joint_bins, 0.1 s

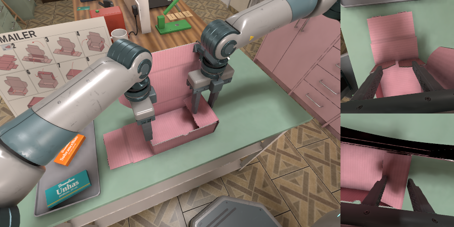R joints 110 23 -106 107 -75 77 -89, 544 -58 73, 0 0 -100, -19 -98 0, 55. L joints 97 35 -89 105 96 -93 148, 586 157 80, 2 0 -100, 98 -21 2, 79. Torso joints 536. Base. Camera 305 245 552, 48 -32 -82, -56 -83 0

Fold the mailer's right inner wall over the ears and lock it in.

126 129 126 129 125 126 129 109 128 128 128 128 128 128 128 161 128 128 128 128
